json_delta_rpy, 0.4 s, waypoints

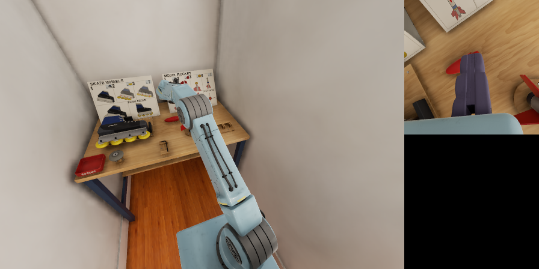R 835 64 200, 71 -28 -65, -39 -92 -3, 0. Camera 19 158 617, 70 -24 -67, -32 -95 0

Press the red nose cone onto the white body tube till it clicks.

{"arm": {"position": {"x": 60.8, "y": 29.1, "z": -94.1}, "rotation": {"roll": -4.0, "pitch": -6.8, "yaw": 9.2}}}
